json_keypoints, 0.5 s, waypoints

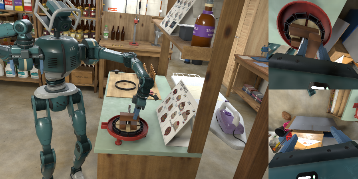R 372 -239 409, 0 0 -100, 26 97 0, 110. L 594 254 163, -10 -19 -98, 86 -52 1, 35. Base. Camera 1443 -388 798, -74 54 -41, 55 83 9
{"right": {"points": [372.7, -238.6, 528.5, 355.7, -301.7, 408.7, 389.3, -176.1, 408.3]}, "left": {"points": [606.2, 277.3, 280.1, 617.7, 240.0, 163.3, 570.3, 268.6, 162.7]}, "base": [0.0, 0.0, 0.000]}

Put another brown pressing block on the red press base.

{"right": {"points": [372.6, -238.5, 528.6, 355.5, -301.6, 408.8, 389.1, -176.0, 408.4]}, "left": {"points": [602.8, 279.4, 253.2, 596.7, 249.7, 136.7, 579.5, 260.0, 136.6]}, "base": [-0.1, 0.1, 0.000]}
